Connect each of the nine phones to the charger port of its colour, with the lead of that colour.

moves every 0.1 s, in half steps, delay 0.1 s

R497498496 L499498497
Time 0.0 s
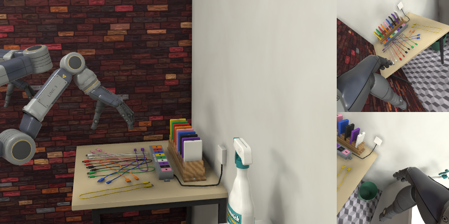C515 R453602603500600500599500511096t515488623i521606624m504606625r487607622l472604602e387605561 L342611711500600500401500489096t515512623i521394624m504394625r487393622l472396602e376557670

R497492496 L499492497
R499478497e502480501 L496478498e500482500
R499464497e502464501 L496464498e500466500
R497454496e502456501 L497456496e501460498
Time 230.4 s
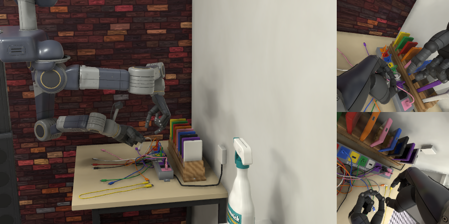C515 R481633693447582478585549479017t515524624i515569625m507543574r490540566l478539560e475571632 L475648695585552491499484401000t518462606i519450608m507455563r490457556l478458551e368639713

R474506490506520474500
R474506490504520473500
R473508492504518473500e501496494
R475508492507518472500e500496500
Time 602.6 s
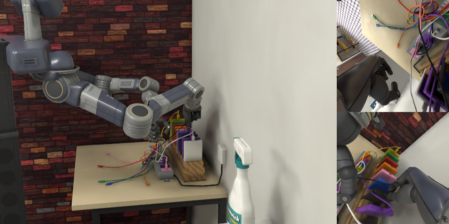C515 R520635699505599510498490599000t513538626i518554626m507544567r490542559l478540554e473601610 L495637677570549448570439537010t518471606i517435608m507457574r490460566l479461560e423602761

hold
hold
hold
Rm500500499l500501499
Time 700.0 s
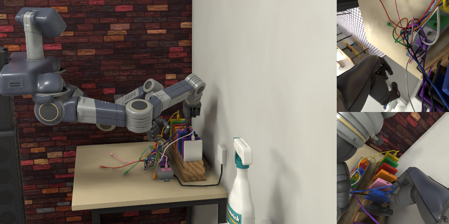C515 R519634708498600507499493600000t514537624i516554626m506546563r490542556l478542551e473600623 L494639683561544434575442532010t517471607i518435608m506457574r490460566l479461560e426639752

hold
R498500499501500503500
R496500498502502505500
R496500500499502506500
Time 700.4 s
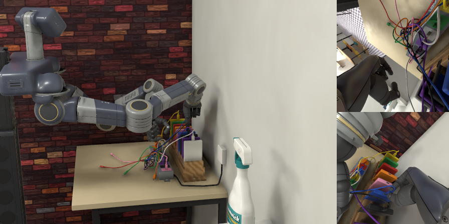C515 R519634708496600507499493600000t514537624i516554626m506546563r490542556l478542551e473600623 L494639683561544434575442532010t517471607i518435608m506457574r490460566l479461560e426639752

R497500501499500506500
hold
hold
hold
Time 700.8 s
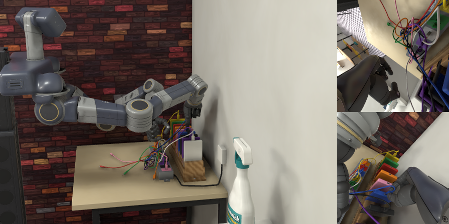C515 R518634708493599507500493600000t514538624i516554626m506546563r490542556l478542551e473600624 L494639683561544434575442532010t517471607i518435608m506457574r490460566l479461560e426639752

hold
hold
R496500500
hold
R498502499500496500500
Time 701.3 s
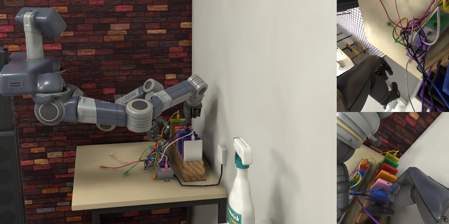C515 R518634708493599507500493600000t514538624i516554626m506546563r490542556l478542551e473600624 L494639683561544434575442532010t517471607i518435608m506457574r490460566l479461560e426639752

R498502499500494500500
R496502500501502498500
R496502500499512497500
R496504498499508497500
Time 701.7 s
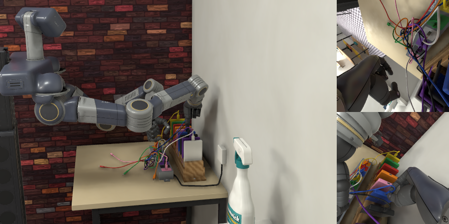C515 R518634708493599507498492600000t514538624i516554626m506546563r490542556l478542551e473600624 L494639683561544434575442532010t517471607i518435608m506457574r490460566l479461560e426639752

R496504498501498498500
R498502499501494498500
hold
hold
